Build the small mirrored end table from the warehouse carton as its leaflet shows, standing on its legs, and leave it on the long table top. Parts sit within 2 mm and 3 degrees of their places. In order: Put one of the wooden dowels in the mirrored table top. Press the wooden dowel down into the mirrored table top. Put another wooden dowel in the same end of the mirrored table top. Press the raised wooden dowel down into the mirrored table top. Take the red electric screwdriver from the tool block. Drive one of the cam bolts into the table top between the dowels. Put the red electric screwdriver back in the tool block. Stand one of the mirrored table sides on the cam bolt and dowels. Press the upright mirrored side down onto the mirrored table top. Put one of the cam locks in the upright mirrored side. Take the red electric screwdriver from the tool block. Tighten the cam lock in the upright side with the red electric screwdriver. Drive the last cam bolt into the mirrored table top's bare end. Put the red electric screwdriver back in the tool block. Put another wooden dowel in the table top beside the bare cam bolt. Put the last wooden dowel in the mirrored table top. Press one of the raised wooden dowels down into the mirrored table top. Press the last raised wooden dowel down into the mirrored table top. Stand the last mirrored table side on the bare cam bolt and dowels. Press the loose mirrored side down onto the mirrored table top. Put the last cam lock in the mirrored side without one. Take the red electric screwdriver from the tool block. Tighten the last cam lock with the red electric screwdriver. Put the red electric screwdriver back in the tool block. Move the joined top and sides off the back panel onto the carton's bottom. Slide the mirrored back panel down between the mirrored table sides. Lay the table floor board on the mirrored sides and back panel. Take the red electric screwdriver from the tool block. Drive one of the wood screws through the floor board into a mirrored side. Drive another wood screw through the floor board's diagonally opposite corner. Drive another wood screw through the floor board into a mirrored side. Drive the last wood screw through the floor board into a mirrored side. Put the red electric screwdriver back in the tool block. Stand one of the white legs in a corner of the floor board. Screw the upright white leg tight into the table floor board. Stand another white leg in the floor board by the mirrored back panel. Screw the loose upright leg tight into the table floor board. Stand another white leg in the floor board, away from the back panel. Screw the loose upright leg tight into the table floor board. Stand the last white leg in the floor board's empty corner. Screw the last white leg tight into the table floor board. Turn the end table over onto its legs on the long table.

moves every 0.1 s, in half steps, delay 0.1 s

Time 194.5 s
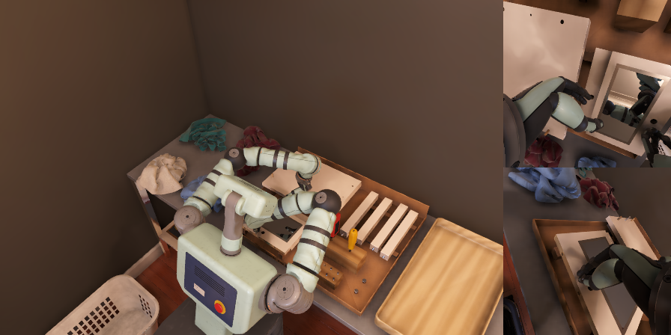C543 R472823498491599489520512597000t511536603i519541605m504543605e535744461 L509807522424561478448422464042t512488605i518434605m503433605e457756535

R498512495t501503499 L491516491
R497512496 L491516491
R497510496 L493514492
R500508496t501503499i500499500 L495510493
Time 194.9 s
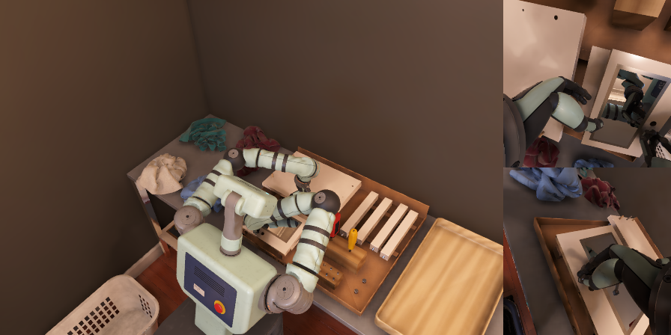C543 R472825498491599490520512597000t511535604i518541605m504541604e535745462 L507811520424561477449422464042t512488605i518434605m503433605e456758536

L496504496
hold
hold
hold
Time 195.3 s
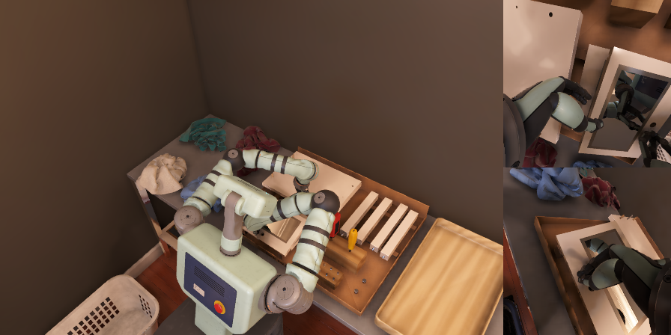C543 R472825498491599490520512597000t511535604i519541605m504541603e535745462 L506812520424561477448422464042t512488605i518434605m503433605e455759536

hold
hold
hold
L501498498502500501500
